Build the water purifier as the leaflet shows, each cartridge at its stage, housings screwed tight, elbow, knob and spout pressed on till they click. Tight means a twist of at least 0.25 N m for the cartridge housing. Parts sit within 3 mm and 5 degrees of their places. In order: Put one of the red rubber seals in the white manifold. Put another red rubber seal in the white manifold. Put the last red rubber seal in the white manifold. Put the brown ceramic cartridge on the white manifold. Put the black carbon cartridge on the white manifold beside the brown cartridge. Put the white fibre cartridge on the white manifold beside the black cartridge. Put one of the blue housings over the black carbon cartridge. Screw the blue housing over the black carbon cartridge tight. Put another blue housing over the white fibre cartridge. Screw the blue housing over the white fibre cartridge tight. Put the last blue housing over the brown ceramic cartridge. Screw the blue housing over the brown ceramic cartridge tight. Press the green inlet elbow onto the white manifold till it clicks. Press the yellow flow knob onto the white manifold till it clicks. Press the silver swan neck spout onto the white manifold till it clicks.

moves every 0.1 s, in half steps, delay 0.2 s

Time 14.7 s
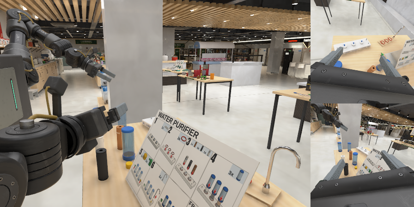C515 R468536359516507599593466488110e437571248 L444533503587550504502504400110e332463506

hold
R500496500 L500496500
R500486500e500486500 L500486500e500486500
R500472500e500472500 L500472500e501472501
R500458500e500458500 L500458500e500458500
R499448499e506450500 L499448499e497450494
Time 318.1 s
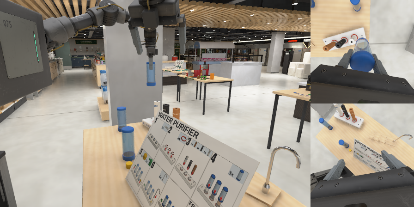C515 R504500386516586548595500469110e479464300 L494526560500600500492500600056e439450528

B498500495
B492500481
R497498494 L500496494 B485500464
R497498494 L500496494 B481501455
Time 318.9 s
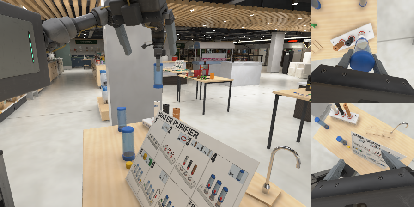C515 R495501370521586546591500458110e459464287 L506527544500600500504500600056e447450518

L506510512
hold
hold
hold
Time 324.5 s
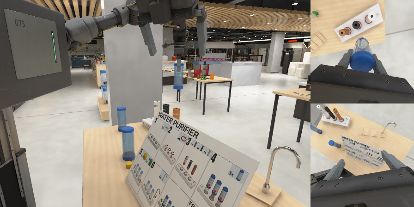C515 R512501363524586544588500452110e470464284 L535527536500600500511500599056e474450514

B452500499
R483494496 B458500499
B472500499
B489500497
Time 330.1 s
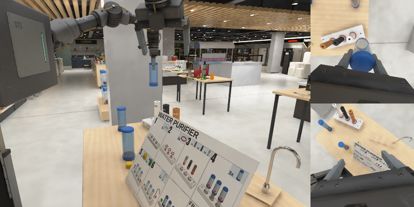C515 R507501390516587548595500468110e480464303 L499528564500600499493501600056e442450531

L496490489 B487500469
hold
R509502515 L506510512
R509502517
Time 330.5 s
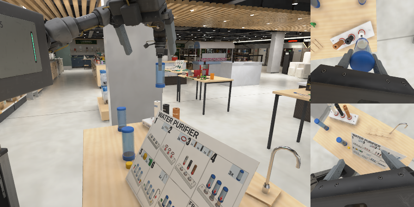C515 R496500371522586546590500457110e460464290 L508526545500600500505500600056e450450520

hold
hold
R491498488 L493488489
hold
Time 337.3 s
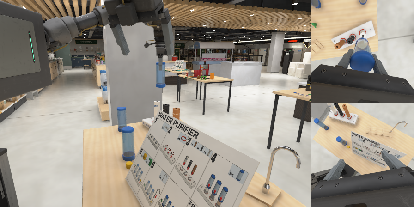C515 R496501371522586546590500457110e459464289 L509527545500600500505500600056e450450520

hold
hold
hold
hold
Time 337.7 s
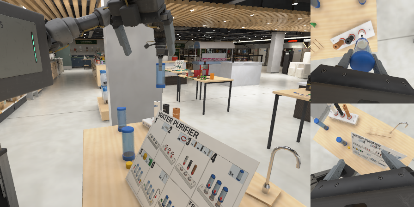C515 R496501372522586546590500457110e460464290 L508526546500600500505500600056e450450521

R501500506
B501500502
B505500512
R499500494 B512500529
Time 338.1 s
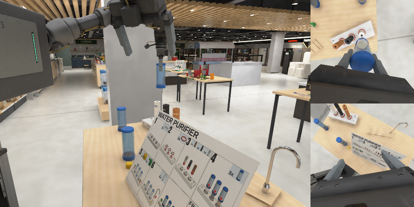C515 R497501373521587545591500457110e460464290 L509527547500600499505501600056e450450521

R503502502 L502502504 B518501544
B519501546
R505502512 B514501534
R499498501
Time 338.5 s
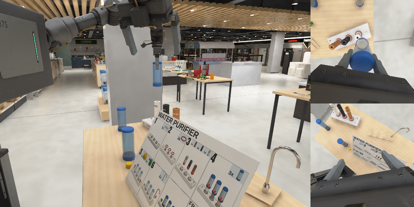C515 R502501381519586547593500464110e472464297 L502526555500600500498500600056e445450526

R490494487 L492488489
hold
hold
hold
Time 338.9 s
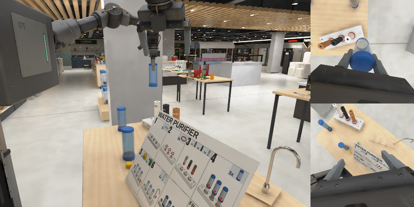C515 R508501393515587547595500470110e482464305 L496528566500600499491501600056e441450532

hold
hold
hold
hold
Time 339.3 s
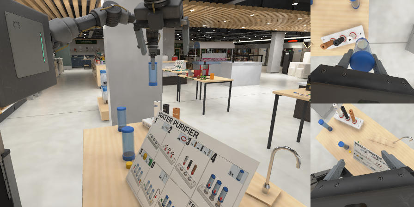C515 R507501390515586548595500469110e481464304 L497527564500600500492500600056e441450531

hold
hold
B497500493
B491500478
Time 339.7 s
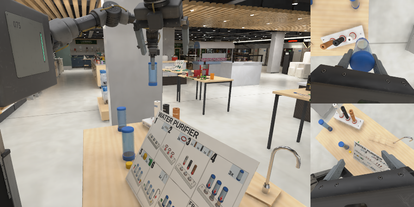C515 R506501390516586548595500469110e481464304 L496526564500600500492500600056e441450531

L499498499 B484501462
R491496489 L496492490 B481501455
B484501463
B491500479
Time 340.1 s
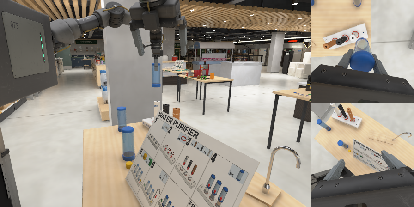C515 R503501383518587546593500464110e471464297 L504528558500600499498501600056e446450526

R505502509 L502504507
L505512516
hold
hold
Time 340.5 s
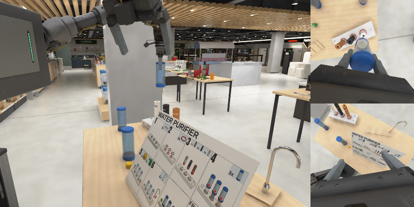C515 R495501370522586546590500457110e459464289 L508526544500600500505500600056e450450520

hold
hold
L500496497
hold
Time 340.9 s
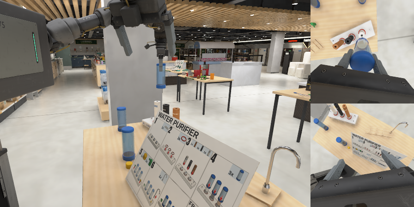C515 R496501373522586545590500457110e460464290 L509527546500600499505501600056e450450521

hold
hold
B501500502
B506500514
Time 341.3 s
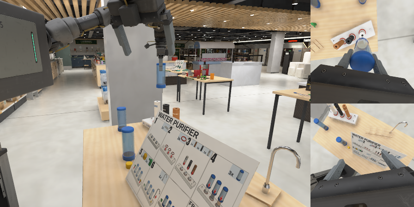C515 R496501372522586545590500457110e459464290 L509527546500600500505500600056e450450520

B513500531
R505502507 L502504507 B518501544
B519501543
L502506510 B513500529
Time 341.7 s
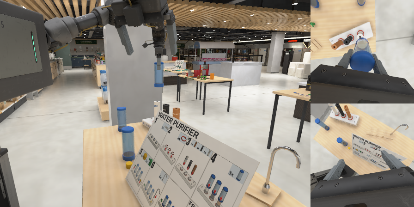C515 R499501376520586547592500461110e466464294 L505526551500600500501500600056e447450524

hold
R489494483 L493486484
hold
hold
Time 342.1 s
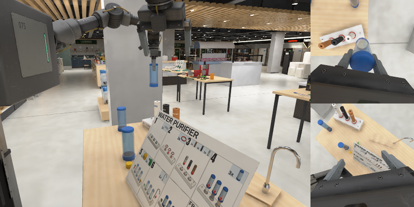C515 R508502393515587547595500469110e481464304 L498529567500600499492501600056e441450531

hold
hold
hold
hold
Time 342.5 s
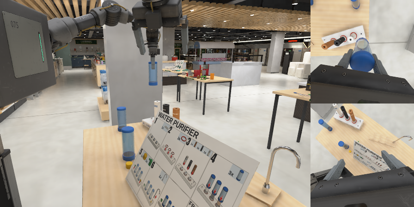C515 R506501389516586548595500469110e480464303 L497526563500600500492500600056e442450531

hold
L497494494
hold
B496500492
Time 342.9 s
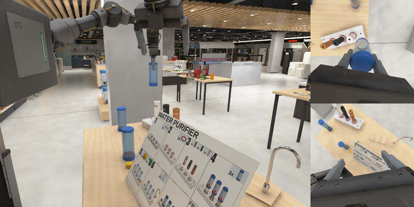C515 R507501390516586548595500469110e481464303 L497527564500600500492500600056e442450531

B490500476
R496498496 L499496496 B483501459
B481501454
B484501461
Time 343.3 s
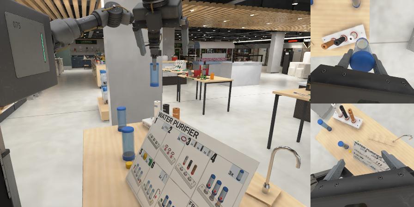C515 R505501387517587547594500466110e476464300 L500528561500600499495501600056e443450529

B492500481
R505502509
R511504518 L507514518
hold
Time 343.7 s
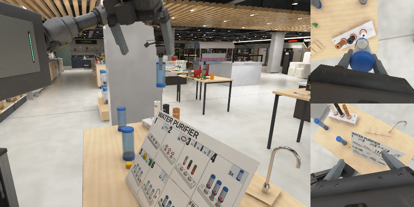C515 R494500369523586546590500456110e458464289 L509525543500600501506499600056e451450519

hold
hold
hold
hold
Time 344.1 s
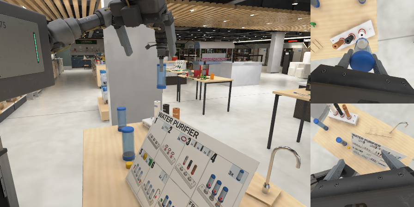C515 R497501373521587545590500457110e459464290 L510528547500600499505501600056e450450520

hold
L504504505
hold
B498500496
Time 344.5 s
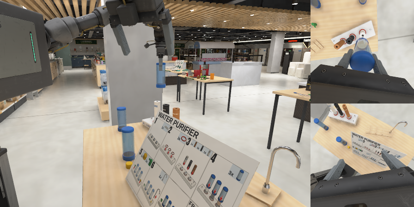C515 R496501371522586546590500457110e459464289 L509527545500600500505500600056e450450520

B492500482
R496498495 L498496496 B485500465
B481501454
L496494495 B483501457
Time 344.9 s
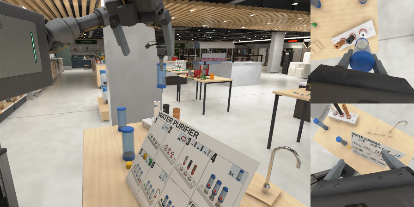C515 R495501370522586545590500455110e456464288 L511527543500600499507501600056e451450519

B489500472
L502500501
L506508510
hold
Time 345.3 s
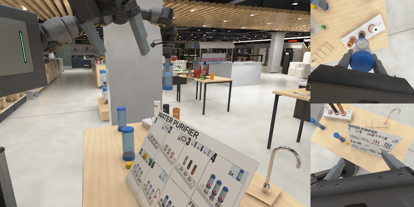C515 R482500354528586542584500445110e435464278 L518526524500600500518500598056e457450507

hold
R495498497
hold
hold
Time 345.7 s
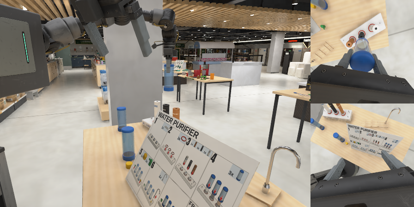C515 R484501356527587542584500445110e435464278 L520528527500600499518501598056e457450508

hold
hold
hold
B501500501
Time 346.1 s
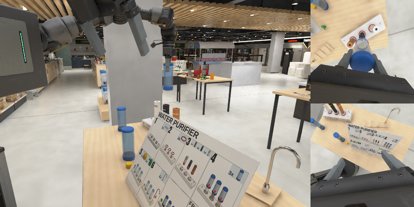C515 R483501354528586542584500445110e435464278 L519527525500600500518500598056e457450508

B505500511
B512500528
L502502504 B517501543
R508502510 B519501546
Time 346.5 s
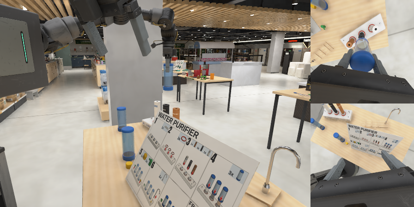C515 R484501356527586543584500446110e437464279 L518527527500600500517500598056e457450509

L503506509 B515501535
hold
R491496488 L493490490
hold
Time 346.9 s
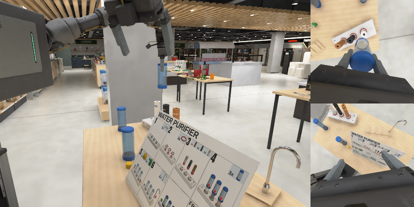C515 R497501372522587545590500456110e458464289 L511528546500600499506501600056e450450520

hold
R502502501
R507504510
hold
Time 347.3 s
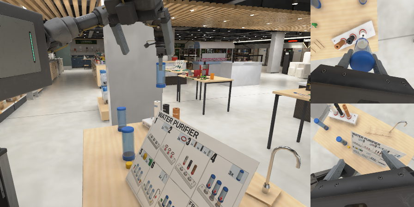C515 R495500370522586546590500457110e459464289 L509526544500600500505500600056e450450520

hold
hold
hold
hold
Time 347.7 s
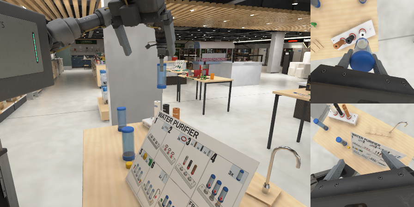C515 R496501372522587545590500457110e459464289 L510528546500600499505501600056e450450520

B503500506
B509500521
R502500504 L499502504 B516501538
R503502505 B519501545
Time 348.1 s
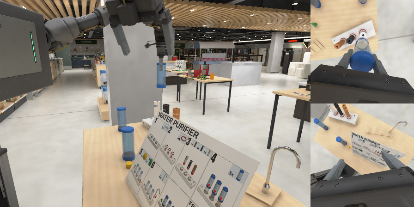C515 R496501371522586546590500457110e459464289 L509526545500600500505500600056e450450520

L502504507 B517501538
B510500520
L497494494
L494488486
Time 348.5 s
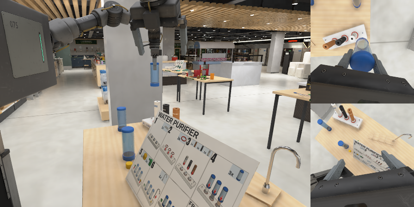C515 R506501389516586548595500468110e479464302 L499527563500600499493501600056e442450530

R491496486
hold
hold
hold
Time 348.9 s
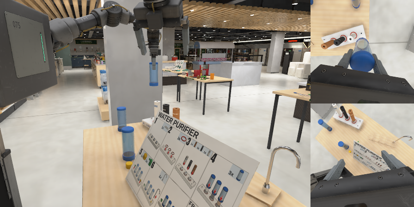C515 R506501388516586548595500469110e480464303 L498526562500600500493500600056e443450530

hold
hold
hold
hold
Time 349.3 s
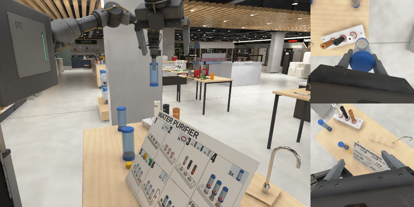C515 R507501390516587548595500469110e481464303 L498528564500600499492501600056e442450531

B499500497
B494500486
B487500469
L498494493 B482501457
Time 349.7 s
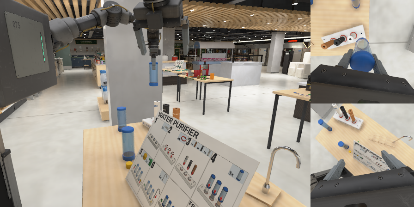C515 R507501389516586548595500469110e480464303 L498527563500600500493500600056e442450530

R491496486 B481501456
B487500470
R500500500
L503508512
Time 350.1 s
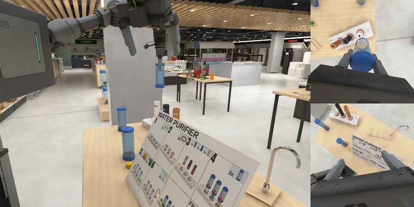C515 R498501374521586546591500458110e462464291 L509527547500600500504500600056e450450521

hold
R504502508 L502506507
hold
hold
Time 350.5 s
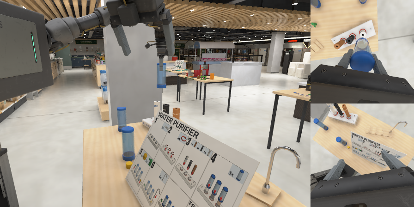C515 R497501372522586545590500457110e459464289 L510528546500600499505501600056e450450520

R496498492
hold
hold
hold
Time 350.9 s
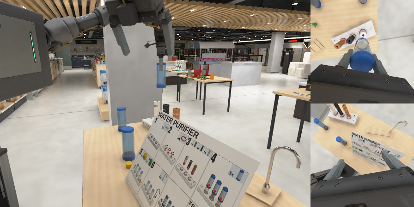C515 R495501370522586546590500457110e459464289 L509526544500600500505500600056e450450520

hold
B503500508
B510500524
L500500503 B517501540
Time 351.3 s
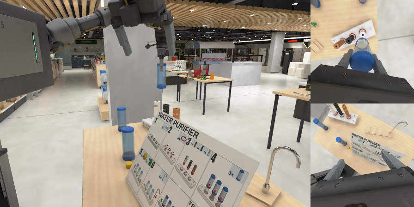C515 R496501372522586545590500457110e459464289 L510527546500600499505501600056e450450520

B519501545
R508504512 L504508511 B516501538
R500500506 B509500521
L494490492
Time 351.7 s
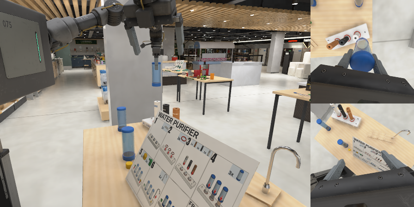C515 R504501384518586548594500465110e475464299 L501527558500600500496500600056e444450528

R487494482
hold
R501500496
hold
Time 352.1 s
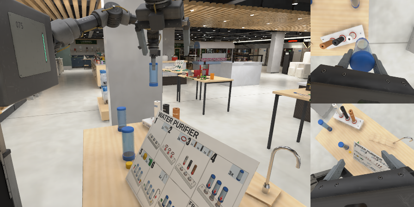C515 R507501390516586548595500469110e481464304 L497527564500600499492501600056e442450531

hold
hold
hold
hold
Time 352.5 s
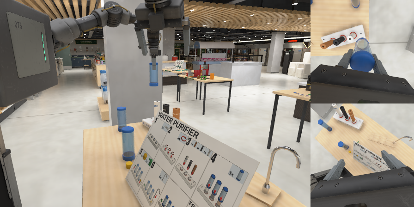C515 R507501390516586548595500469110e481464303 L498527564500600499492501600056e442450531

hold
B498500497
B490500484
B478501467
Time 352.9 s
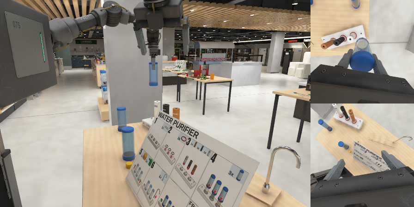C515 R507501389516586548595500469110e481464303 L497526563500600500492500600056e442450531

R491496492 L494492492 B470501455
B472501457
B481501470
L503502503
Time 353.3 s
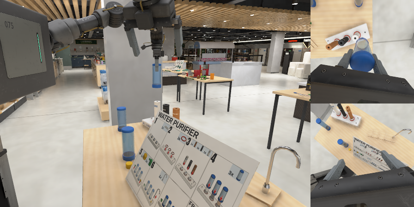C515 R499502379519587546592500462110e465464294 L503528554499600499500501600056e445450524

R516506515 L512514514
hold
hold
hold
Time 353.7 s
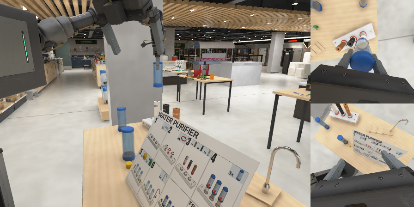C515 R491501370522586546590500457110e454464288 L505526544500600500506500600056e446450519

hold
hold
hold
hold
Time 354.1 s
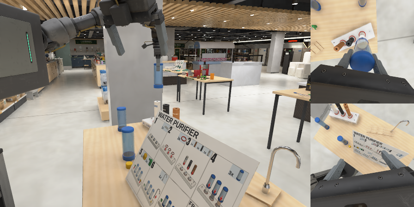C515 R491501371522586545590500457110e455464289 L505526545500600500505500600056e446450520

R504502505
hold
B504500510
B511500526
